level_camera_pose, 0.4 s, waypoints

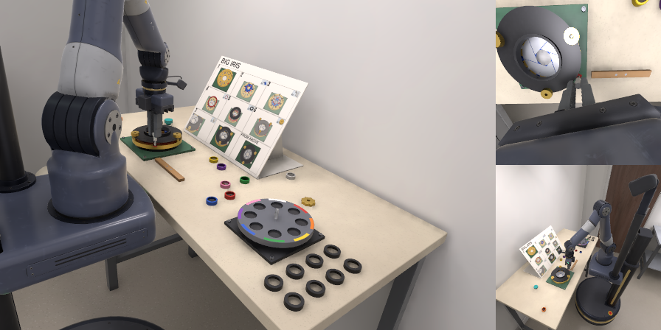R -239 389 992, -1 100 1, 80 1 -59, 13. Base. Camera 468, 4 43 90, 100 -9 0
R440597498499600501580501441013 B500500500

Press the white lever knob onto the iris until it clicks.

R440599498499600501580501441000
